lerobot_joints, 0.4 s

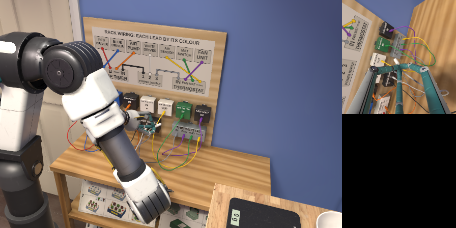R joints -9 31 -36 125 -35 -81 -104, 486 -287 972, 73 -39 -56, -47 30 -83, 0, tips 0 0 199, 5 5 201, -4 5 201. Torso joints 514. Base. Camera -521 -507 1629, 86 12 -50, 17 -99 4
{"j1.pos": -8.9, "j2.pos": 30.7, "j3.pos": -35.7, "j4.pos": 124.8, "j5.pos": -34.9, "j6.pos": -81.2, "j7.pos": -104.1, "grip.pos": 0, "thumb_x.pos": 0.0, "thumb_y.pos": 0.0, "thumb_z.pos": 199.2, "index_x.pos": 4.9, "index_y.pos": 4.9, "index_z.pos": 200.6, "middle_x.pos": -4.4, "middle_y.pos": 4.5, "middle_z.pos": 201.3, "t1.pos": 513.9, "forward.pos": 0.0, "left.pos": 0.0, "turn_left.pos": 0.0}

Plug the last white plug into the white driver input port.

{"j1.pos": -1.3, "j2.pos": 35.8, "j3.pos": -42.0, "j4.pos": 117.6, "j5.pos": -29.6, "j6.pos": -60.8, "j7.pos": -109.3, "grip.pos": 35, "thumb_x.pos": 0.0, "thumb_y.pos": 30.6, "thumb_z.pos": 183.9, "index_x.pos": -34.1, "index_y.pos": -19.8, "index_z.pos": 175.9, "middle_x.pos": 35.6, "middle_y.pos": -20.4, "middle_z.pos": 175.9, "t1.pos": 513.9, "forward.pos": 0.0, "left.pos": 0.1, "turn_left.pos": 0.0}
